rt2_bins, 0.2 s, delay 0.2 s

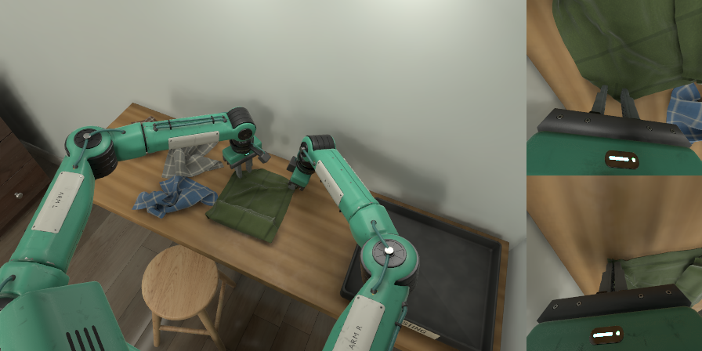R 750 9 16, 1 27 -96, -100 -8 -3, 3. L 725 168 21, 0 -1 -100, -89 47 0, 26. Base. Camera 133 -191 927, 53 26 -80, 44 -90 0

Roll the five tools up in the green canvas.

0 128 128 128 128 128 128 247 128 128 126 128 128 128 196 128 128 128
